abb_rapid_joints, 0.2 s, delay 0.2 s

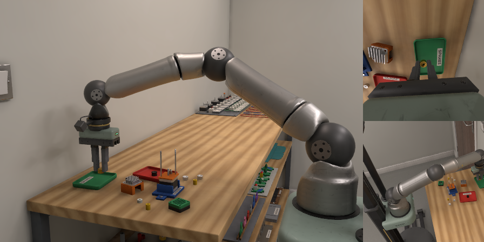R joints 21 56 52 71 -43 73 -64, 676 60 51, 0 0 -100, 100 7 0, 17. Torso joints 432. Camera 59 998 414, 35 -92 -20, -93 -36 0
MoveAbsJ [21.3,56.0,51.7,70.6,-43.1,72.5,-64.3], vmax, fine, tool0;
g_MoveTo 16.7;
Set_torso [432.0];

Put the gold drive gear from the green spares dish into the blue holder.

MoveAbsJ [29.6,43.8,56.4,86.7,-38.1,70.2,-57.4], vmax, fine, tool0;
g_MoveTo 0.0;
Set_torso [433.6];
